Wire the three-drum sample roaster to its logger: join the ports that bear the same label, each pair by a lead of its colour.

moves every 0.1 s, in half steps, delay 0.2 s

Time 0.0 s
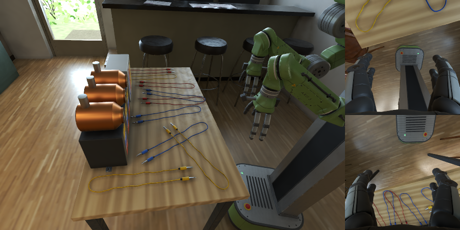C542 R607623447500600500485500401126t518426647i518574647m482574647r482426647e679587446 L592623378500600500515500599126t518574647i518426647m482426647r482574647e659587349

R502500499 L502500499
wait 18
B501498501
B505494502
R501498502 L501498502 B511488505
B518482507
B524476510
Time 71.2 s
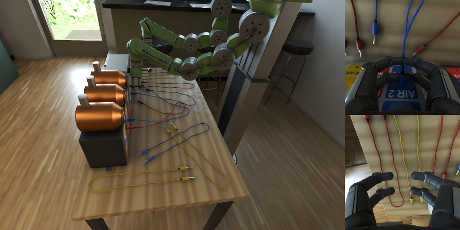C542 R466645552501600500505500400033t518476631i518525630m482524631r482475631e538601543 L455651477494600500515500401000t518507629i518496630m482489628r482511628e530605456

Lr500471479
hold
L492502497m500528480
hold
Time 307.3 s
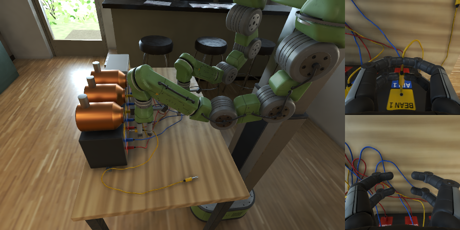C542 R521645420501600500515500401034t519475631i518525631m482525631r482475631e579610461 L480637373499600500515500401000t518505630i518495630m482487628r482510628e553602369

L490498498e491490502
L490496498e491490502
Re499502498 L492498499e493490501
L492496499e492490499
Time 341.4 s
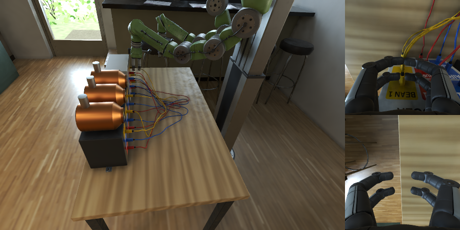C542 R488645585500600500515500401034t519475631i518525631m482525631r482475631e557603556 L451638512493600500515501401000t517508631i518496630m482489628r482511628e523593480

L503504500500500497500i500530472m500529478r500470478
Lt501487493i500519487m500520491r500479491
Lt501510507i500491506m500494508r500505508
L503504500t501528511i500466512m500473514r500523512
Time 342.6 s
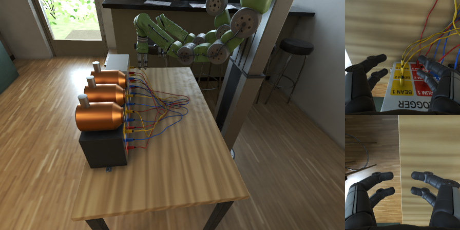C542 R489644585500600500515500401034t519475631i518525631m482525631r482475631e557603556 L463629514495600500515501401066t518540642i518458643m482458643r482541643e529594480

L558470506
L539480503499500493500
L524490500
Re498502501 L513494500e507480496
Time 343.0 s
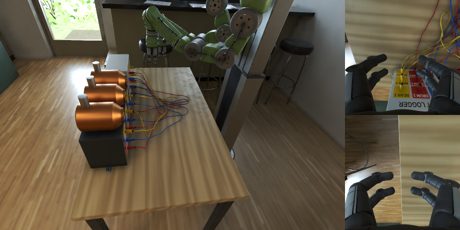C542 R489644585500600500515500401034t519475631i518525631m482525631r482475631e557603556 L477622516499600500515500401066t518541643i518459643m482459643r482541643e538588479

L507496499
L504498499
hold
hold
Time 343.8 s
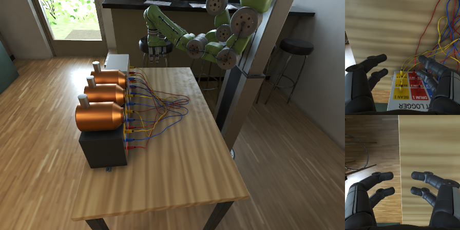C542 R489645585500600500515500401034t519475631i518525631m482525631r482475631e557603556 L479621516501600500515500401066t518541643i518459643m482459643r482541643e540584479

hold
hold
hold
hold
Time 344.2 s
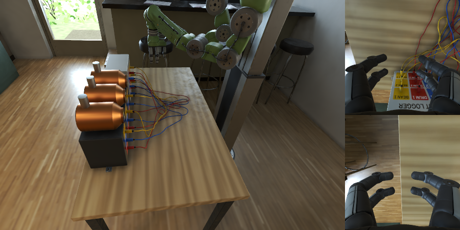C542 R489645585500600500515500401034t519475631i518525631m482525631r482475631e557603556 L479621516501600500515500401066t518541643i518459643m482459643r482541643e540584478

done
